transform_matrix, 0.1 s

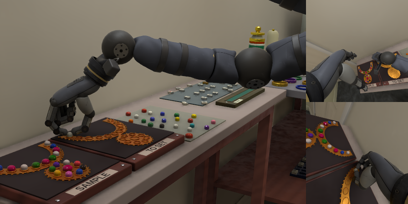R 731 -48 22, 1 0 -100, 90 43 1, 1, tips 18 34 106, 19 56 108, 6 45 63, -10 42 56, -22 42 51. L 610 11 366, 0 0 -100, -100 0 0, 96, tips 15 12 123, 21 -106 124, 4 -106 125, -13 -107 122, -28 -104 102. Camera 264 829 360, 29 -92 -25, -95 -31 4
right matrix: -0.427 0.904 0.005 0.731 0.904 0.427 0.005 -0.048 0.002 0.007 -1.000 0.022; gripper: 0.001; thumb: 0.018 0.034 0.106; index: 0.019 0.056 0.108; middle: 0.006 0.045 0.063; ring: -0.010 0.042 0.056; little: -0.022 0.042 0.051
left matrix: 0.001 -1.000 0.001 0.610 -1.000 -0.001 0.001 0.011 -0.001 -0.001 -1.000 0.366; gripper: 0.096; thumb: 0.015 0.012 0.123; index: 0.021 -0.106 0.124; middle: 0.004 -0.106 0.125; ring: -0.013 -0.107 0.122; little: -0.028 -0.104 0.102

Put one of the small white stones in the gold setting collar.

right matrix: -0.427 0.904 -0.001 0.730 0.904 0.427 0.002 -0.048 0.002 0.000 -1.000 0.019; gripper: 0.000; thumb: 0.018 0.036 0.106; index: 0.019 0.054 0.107; ring: -0.011 0.043 0.056; little: -0.021 0.041 0.052
left matrix: 0.001 -1.000 0.000 0.611 -1.000 -0.001 0.001 0.011 -0.001 0.000 -1.000 0.365
